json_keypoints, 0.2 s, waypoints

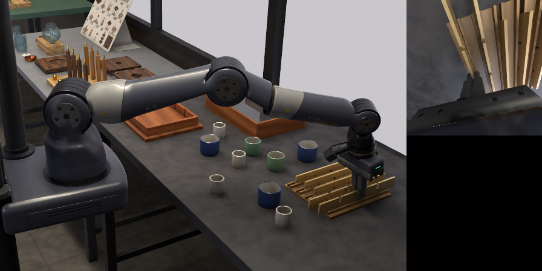R 717 -285 40, 15 3 -99, -12 99 1, 4. Base. Camera -187 -1210 790, 40 81 -44, 90 -43 3
{"arm": {"points": [698.6, -288.3, 158.6, 718.2, -297.1, 39.9, 715.4, -272.8, 40.2]}, "base": [0.0, 0.0, 0.000]}

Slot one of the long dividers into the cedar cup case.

{"arm": {"points": [698.5, -288.6, 186.9, 717.9, -295.2, 68.3, 715.6, -275.2, 68.5]}}
